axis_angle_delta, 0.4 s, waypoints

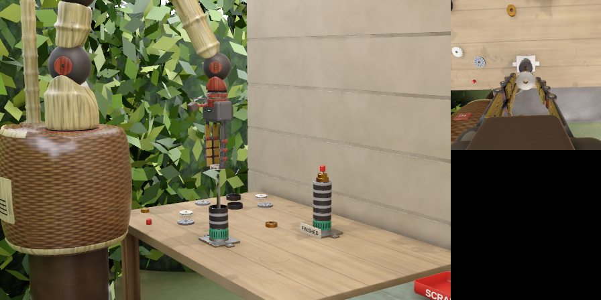R 377 -274 251, -1 1 -100, -1 -100 0, 45. Base. Camera -653 -1913 581, 54 83 -15, 84 -54 -1

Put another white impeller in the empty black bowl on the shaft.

position: 0.0 0.1 -5.7; gripper: 4.1
base: 0.0 0.0 0.0
